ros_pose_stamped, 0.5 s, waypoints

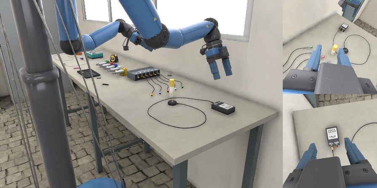R 602 -231 164, 4 -41 -91, -100 -9 0, 74. L 473 140 250, 50 -70 -50, -82 -58 0, 44. Base. Camera -197 -911 477, 45 81 -37, 86 -50 -4
right_pose: {position: {x: 0.6018, y: -0.2309, z: 0.1640}, orientation: {x: 0.721, y: -0.659, z: 0.156, w: 0.144}}
right_gripper: {position: 0.0740}
left_pose: {position: {x: 0.4734, y: 0.1404, z: 0.2504}, orientation: {x: 0.771, y: -0.398, z: 0.442, w: 0.229}}
left_gripper: {position: 0.0435}
base: {forward: 0.0000, left: 0.0000, turn_left: 0.000}

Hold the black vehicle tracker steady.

right_pose: {position: {x: 0.6017, y: -0.2311, z: 0.0840}, orientation: {x: 0.721, y: -0.659, z: 0.156, w: 0.144}}
left_pose: {position: {x: 0.4742, y: 0.1403, z: 0.1704}, orientation: {x: 0.771, y: -0.398, z: 0.442, w: 0.229}}
base: {forward: 0.0001, left: 0.0001, turn_left: 0.000}
